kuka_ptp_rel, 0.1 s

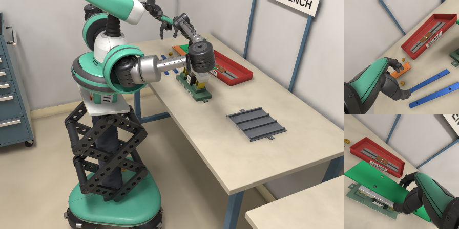R joints 115 31 -89 114 70 -89 84, 474 -7 1050, 0 0 -100, 100 -1 0, 51, tips 15 11 125, 24 77 125, 6 77 125, -10 43 56, -22 42 51. L joints 102 91 -81 124 77 -70 35, 465 342 1022, 0 0 -100, -100 1 0, 64, tips 15 -7 124, 24 -86 126, 6 -86 126, -10 -40 66, -21 -39 60. Torso joints 228. Base. Camera -258 -1314 1750, 34 74 -58, 92 -40 2

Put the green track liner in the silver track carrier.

R: PTP_REL {A1 -0.15, A2 -0.02, A3 -0.11, A4 0.06, A5 -0.20, A6 0.08, A7 0.11}
R: GRIP(35.7)
L: GRIP(64.0)
